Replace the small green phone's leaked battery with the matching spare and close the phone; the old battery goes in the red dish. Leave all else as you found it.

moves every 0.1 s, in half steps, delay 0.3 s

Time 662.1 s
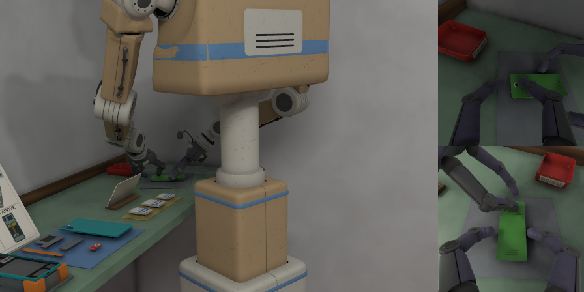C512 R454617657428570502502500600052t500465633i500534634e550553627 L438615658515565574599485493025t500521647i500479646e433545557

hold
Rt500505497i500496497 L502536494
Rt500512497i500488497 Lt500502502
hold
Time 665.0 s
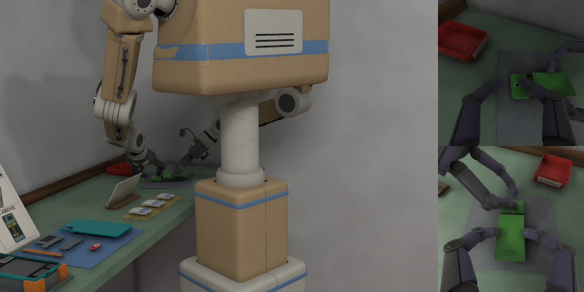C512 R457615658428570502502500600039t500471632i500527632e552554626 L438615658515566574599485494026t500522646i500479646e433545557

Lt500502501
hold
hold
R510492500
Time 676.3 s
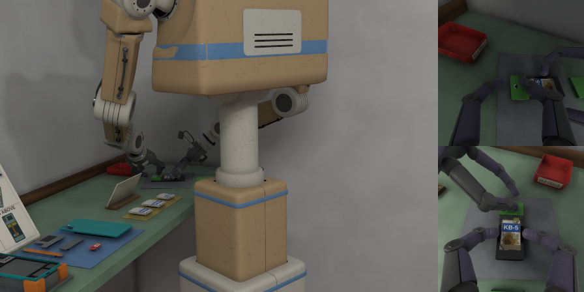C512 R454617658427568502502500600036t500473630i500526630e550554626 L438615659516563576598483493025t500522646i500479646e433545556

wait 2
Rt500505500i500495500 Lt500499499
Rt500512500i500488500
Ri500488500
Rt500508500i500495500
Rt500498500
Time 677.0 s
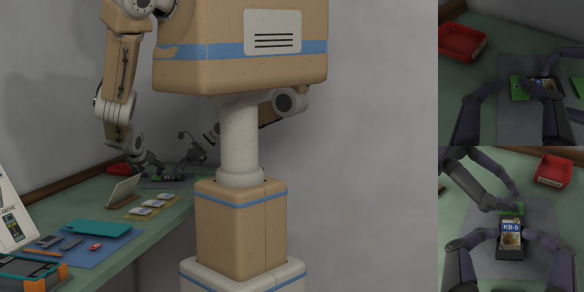C512 R454617658427568502502500600031t500476630i500523631e550554626 L438615659517563576598483493026t500522646i500479646e433545556

Rt500498498i500493497
Rt500499500i500497500 Lt500499500
Rt500504498i500493497
Rt500511495i500486492
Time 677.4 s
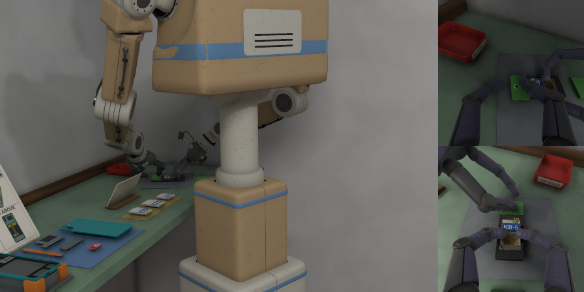C512 R454617658427568502502500600015t500483630i500516631e550554626 L438615659517563576598483493026t500522646i500479646e433545556

Rt500502500i500498500
R501500498t500499503i500506504
R501494498i500509505
R501488498501500498500
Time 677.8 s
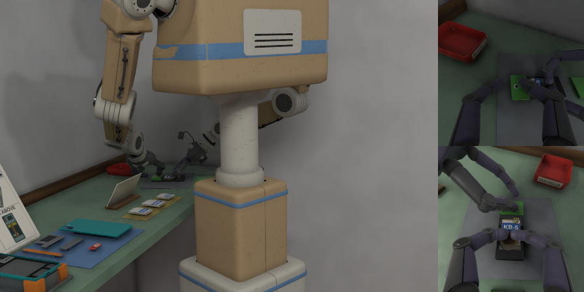C512 R454617658427568502502500600003t500488627i500507627e550554626 L438615659517563576598483493026t500522646i500479646e433545556

R502486497
R505488496
R516490499 Lt500498500
R526492500
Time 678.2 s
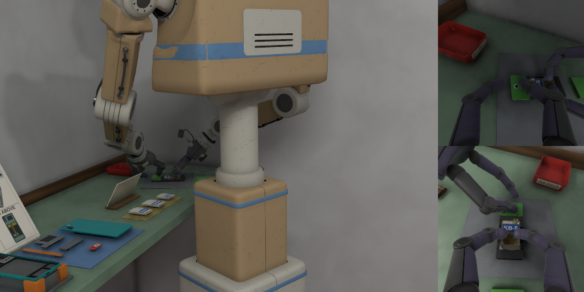C512 R454615658427568502502500600009t500487630i500512630e551554626 L438615659517563576598483493026t500522646i500479646e433545556

R520496497
hold
Lt500499500
hold
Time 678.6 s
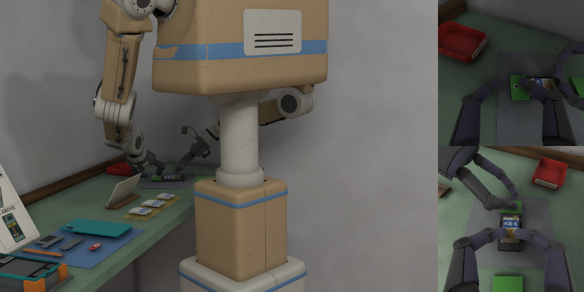C512 R458613658427569502502499600010t500487630i500513631e554554624 L438615659517563576598483493025t500521646i500479646e433545556

Rt500496500i500504500
R501500498t500486500i500514500
Ri500513500 L501504498
hold
hold
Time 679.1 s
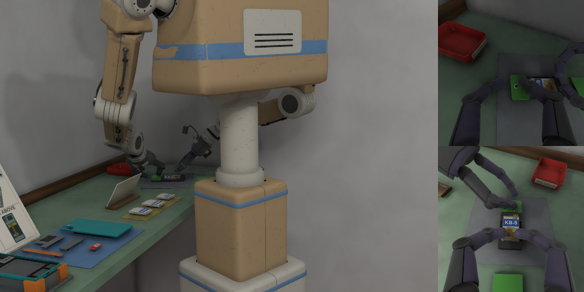C512 R458613658427568502502500600014t500484630i500515631e555554624 L438615659517563576598483493025t500522646i500479646e433545556

hold
hold
hold
hold
hold
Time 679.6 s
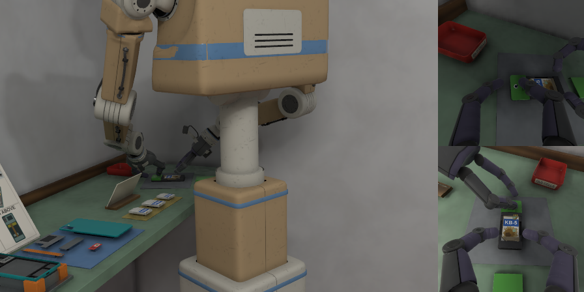C512 R458613658427568502502500600037t500473630i500527631e555554624 L438615659517563576598483493025t500521646i500479646e433545556

R498502499
R486504499
R473508499499498502500
R478506498
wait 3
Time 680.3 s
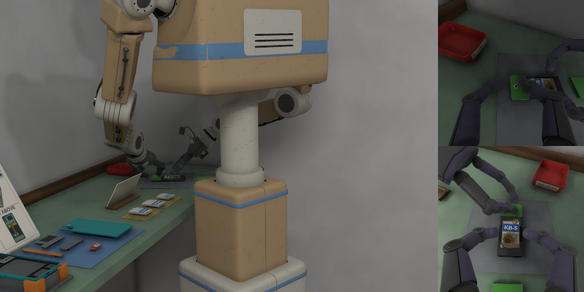C512 R454614658427568501502500600037t500473630i500527631e552554625 L438615659517563576598483493025t500521646i500479646e433545556

R501504498500502500500t500501500i500499500 L501500498
R501508498 L501498496499500502500
R501514498 L502504491496500505500t500500499
R501518498 L503514490495500506500t500501500
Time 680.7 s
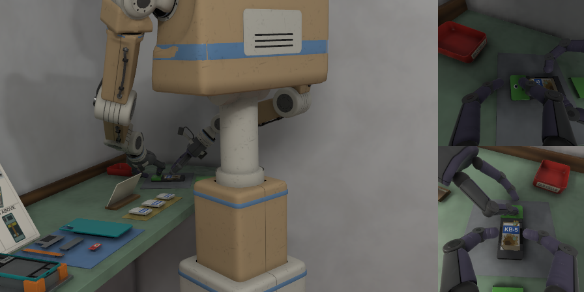C512 R454614658427568501502500600037t500473630i500527631e551554626 L438615659517563576598483493025t500521646i500479646e433545556

R501516498 L502524491496500505500
R501512498 L500536490
R500508500 L500538490
L500538490t500502502
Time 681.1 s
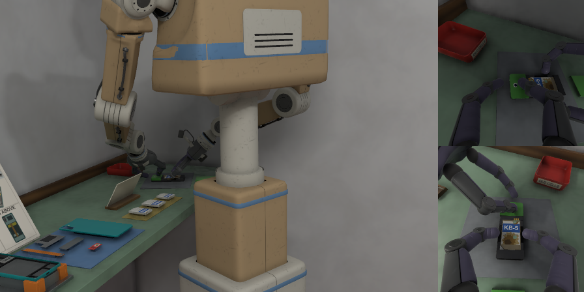C512 R454616658427568501502500600036t500474630i500526631e551554626 L438615658515564575599485493024t500520645i500479646e433546555

hold
Lt500503503
hold
hold
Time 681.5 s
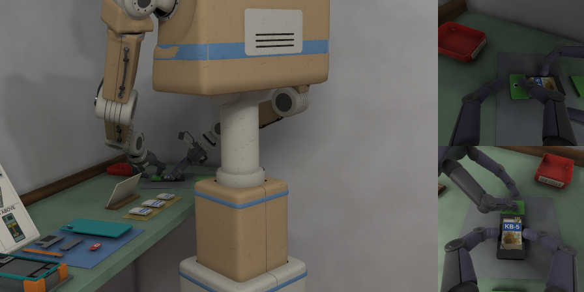C512 R454617658427568502502500600036t500474630i500526631e550553626 L438615658516562576598484493024t500521644i500479646e433545557

Lt500502503
R500504503
hold
R499502504
Lt500503503
hold
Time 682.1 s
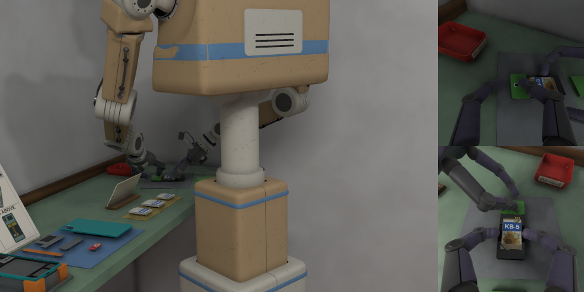C512 R454618658427568502502500600036t500474630i500526631e550554626 L438615658517562576598483492025t500521646i500479646e433545557

Rt500512500i500488500
hold
Rt500510500i500490500
Rt500500496i500493495
Rt500507492i500482488
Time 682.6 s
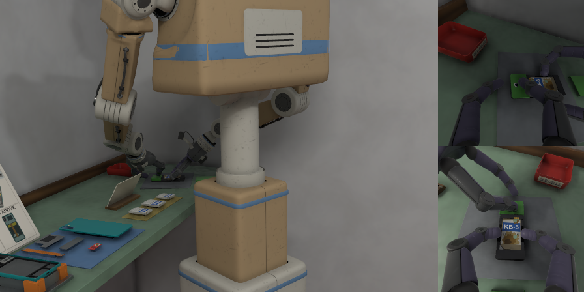C512 R454617658427568502502500600027t500478631i500522632e550553627 L438615658517562576598483492025t500521646i500479646e433545557

Rt500514489i500474481
R500498500t500517489i500473481
R502490501500502500500t500519489i500471481
R502486501
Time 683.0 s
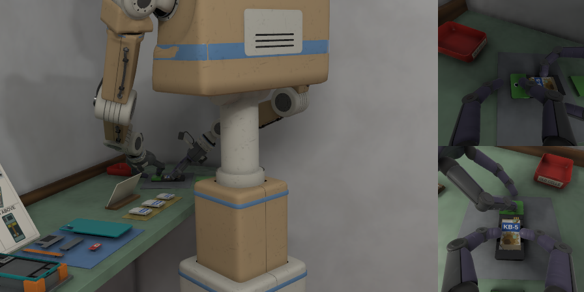C512 R454618658427568502502500600027t500477630i500521631e550553627 L438615658517562576598483492025t500521646i500479646e433545557

R504486501500500500500
R512490501 Lt500503502
R522492502
R524496501
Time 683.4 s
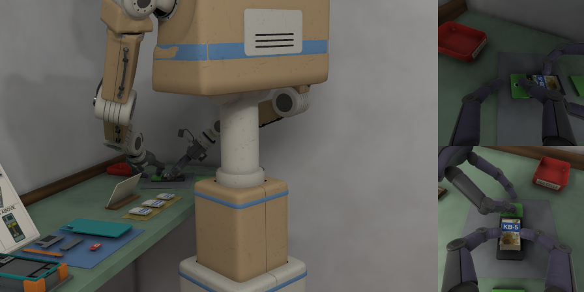C512 R454615658427568502503500600027t500477631i500521631e550554626 L438615658517562576598483492025t500521646i500479646e433545557

hold
hold
hold
hold
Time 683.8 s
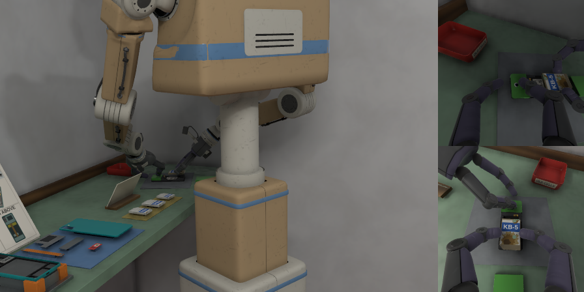C512 R458613658427568502503500600027t500477631i500521631e554554625 L438615658517562576598483492025t500522646i500479646e433545557

R500492503 L503518492494500505500t500503502
R500482503 L502500494496500505500
R502480504500506497500 L498480493501500506500
R505484506501510496500 L489460491505498509500
R507488521502518494500 L475456480506496515500t500498499e479512451
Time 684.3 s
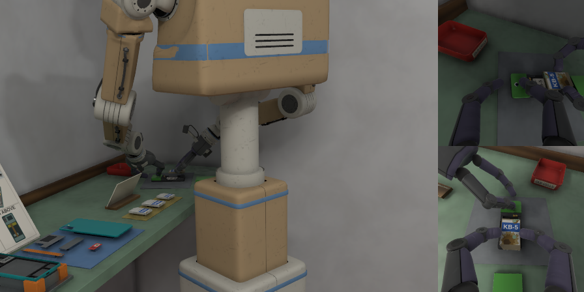C512 R458612659427568502503500600027t500477631i500521631e554554625 L438615658517563576598483493026t500522647i500479646e433545556

R509492537502528491500 L460466469504494521500t500498498
R510492546501532488500 L448472462504494524500t500498498
R512490553500534487500 L439472458506492525500
R514490557500534487500 L436472455506492525500
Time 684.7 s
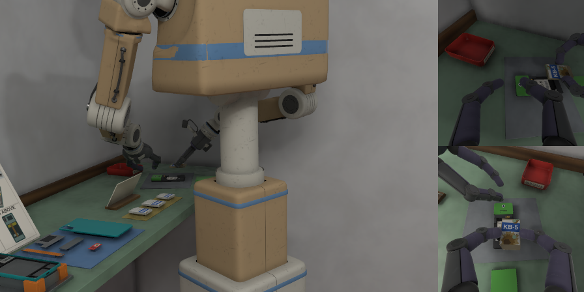C512 R459608663430571510513499599027t500477631i500521631e555555622 L434607655510562577599491494027t500523647i500479646e431548548

R515492559500534487500 L435472453503492525500
R513490558500532490500 L437472454504490524500
R513490558500532490500 L435472453504490524500e475492450
R512494547500526490500 L448478462504492518500
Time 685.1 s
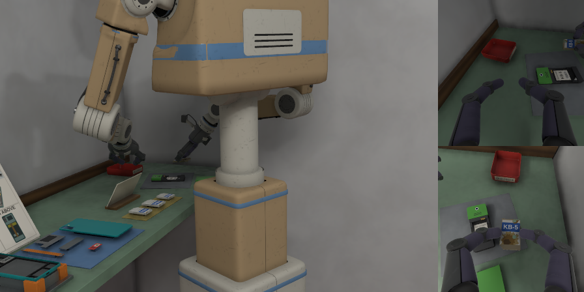C512 R462606675441577525537497593027t500477631i500521631e552554621 L420601646495561579600509500025t500522646i500479646e426550535

R509496537501520493500 L462484473502494514500
R505498519 L481492485
R504500505
R503500500501502498500
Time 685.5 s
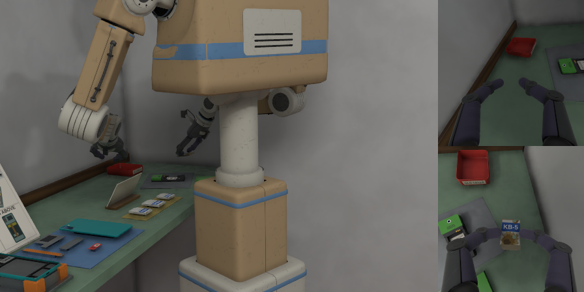C512 R464604687454581536555495583027t500477631i500521631e548553626 L407595637481557580597524506026t500522646i500479646e422548524

hold
R501502498500500500500
hold
hold
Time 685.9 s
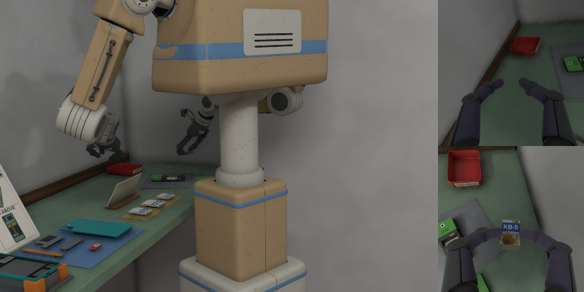C512 R465604689456581538558494581027t500477631i500521631e547553627 L405594636479557580596526507026t500522646i500479646e421548522

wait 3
R502500497 L502504497
hold
hold
R501502498
hold
